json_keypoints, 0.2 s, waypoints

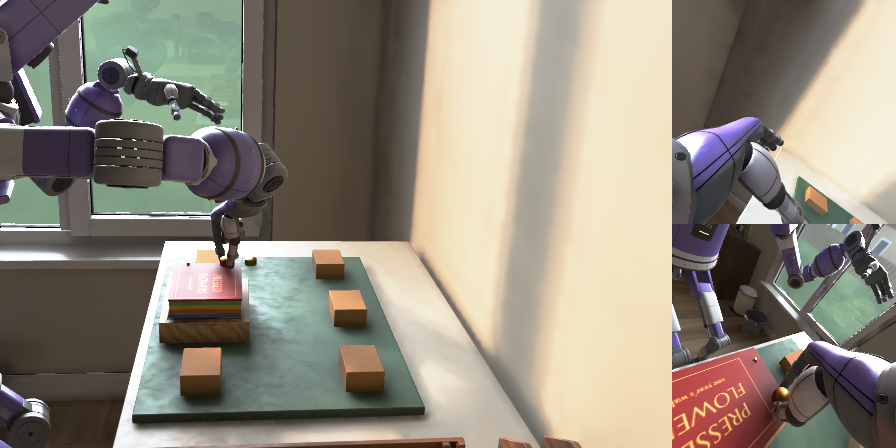R 499 -136 106, 0 -1 -100, -29 96 -1, 9, tips 16 30 124, 16 64 125, 7 45 62, -11 43 56. L 504 267 309, 39 -80 -45, -90 -44 0, 96, tips 15 12 123, 21 -106 124, 4 -106 125, -13 -107 122. Base. Camera 262 -1482 625, 30 90 -31, 95 -30 5
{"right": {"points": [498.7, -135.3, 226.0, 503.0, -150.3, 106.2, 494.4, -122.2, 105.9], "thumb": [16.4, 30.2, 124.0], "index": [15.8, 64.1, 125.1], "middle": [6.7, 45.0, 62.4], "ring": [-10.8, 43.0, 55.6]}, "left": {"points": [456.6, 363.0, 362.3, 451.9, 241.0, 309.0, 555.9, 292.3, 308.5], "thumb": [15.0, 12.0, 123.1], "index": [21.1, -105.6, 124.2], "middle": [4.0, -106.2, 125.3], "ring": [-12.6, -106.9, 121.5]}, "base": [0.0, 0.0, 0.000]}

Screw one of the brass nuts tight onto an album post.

{"right": {"points": [500.0, -135.3, 226.8, 498.4, -145.5, 106.8, 501.4, -125.7, 106.7], "thumb": [16.4, 40.6, 120.9], "index": [16.9, 52.9, 122.0], "middle": [6.6, 44.8, 63.1], "ring": [-10.8, 42.8, 55.7]}, "left": {"points": [456.8, 363.3, 362.9, 452.2, 241.3, 309.6, 556.2, 292.7, 309.1]}, "base": [0.0, -0.1, 0.000]}
